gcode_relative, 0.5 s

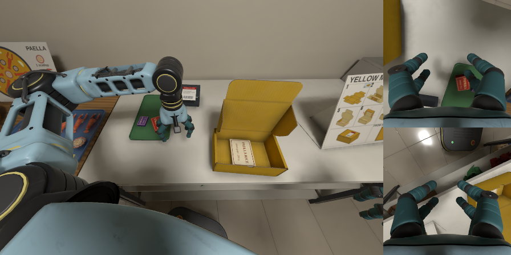R 299 -359 155, 0 24 -97, 0 97 24, 36, tips 19 -26 131, 19 26 131, -19 26 131, -19 -26 131. L 362 177 122, -4 1 -100, -54 84 3, 71, tips 18 44 131, 19 -43 131, -19 -44 132, -19 44 131. Base. Head 20 52. Camera 123 26 504, 58 22 -78, 35 -94 0

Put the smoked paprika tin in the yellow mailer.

T1 G91 G1 X-0.1 Y0.3 Z0.2 A0.0 B0.0 C0.0 S36.7
T2 G91 G1 X59.9 Y99.7 Z-11.2 A-0.6 B-1.2 C8.3 S71.8
